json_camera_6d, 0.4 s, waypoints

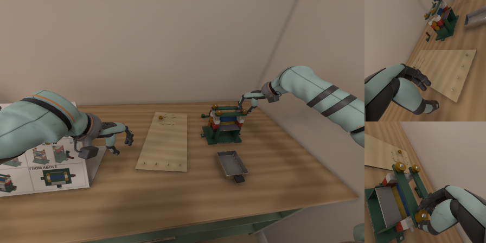R 280 -48 556, -5 77 63, -56 -54 62, 13, tips 3 26 103, 21 48 105, 5 55 105. L -188 80 388, -4 78 63, -44 55 -71, 30, tips 12 -18 105, 20 -61 105, 5 -61 105. Base. Camera 476, 4 -78 -63
{"right": {"position": [0.280, -0.048, 0.556], "rotation": [-0.824, 0.329, -0.461, -0.564, -0.543, 0.622], "gripper": 0.013, "thumb": [0.003, 0.026, 0.103], "index": [0.021, 0.048, 0.105], "middle": [0.005, 0.055, 0.105]}, "left": {"position": [-0.188, 0.080, 0.388], "rotation": [0.897, 0.306, -0.318, -0.439, 0.552, -0.709], "gripper": 0.030, "thumb": [0.012, -0.018, 0.105], "index": [0.020, -0.061, 0.105], "middle": [0.005, -0.061, 0.105]}, "base": [0.000, 0.000, 0.000]}

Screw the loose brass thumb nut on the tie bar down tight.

{"right": {"position": [0.280, -0.048, 0.556], "rotation": [-0.829, 0.326, -0.454, -0.557, -0.547, 0.625], "gripper": 0.015, "thumb": [0.003, 0.024, 0.104], "index": [0.022, 0.050, 0.105], "middle": [0.005, 0.056, 0.106]}, "left": {"position": [-0.187, 0.079, 0.388], "rotation": [0.899, 0.302, -0.316, -0.435, 0.551, -0.712], "gripper": 0.030, "thumb": [0.012, -0.019, 0.105], "index": [0.020, -0.060, 0.106], "middle": [0.005, -0.060, 0.105]}, "base": [0.000, 0.000, -0.001]}
